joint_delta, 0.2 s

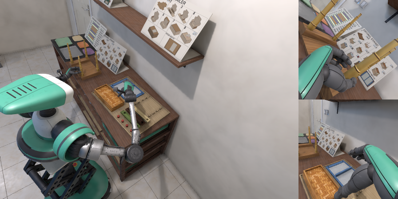R joints 69 54 -48 114 -99 44 -147, 531 -55 340, 10 64 -76, 84 36 41, 96, tips 15 -12 123, 21 106 124, 4 106 125, -13 107 122, -28 104 102. L joints 28 25 40 53 102 -42 -12, 600 585 113, 85 -53 -1, -53 -85 -5, 34, tips 15 -22 124, 21 -71 126, 4 -71 125, -13 -72 121, -27 -74 110. Torso joints 247. Base. Camera -117 -682 1191, 60 35 -72, 61 -78 12

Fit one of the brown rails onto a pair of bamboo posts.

Rt500500500i500500500m500500500r500500500l500500500 L452510517553500489543500t500500500i500500500m500500500r500501500l500500500 B500500500
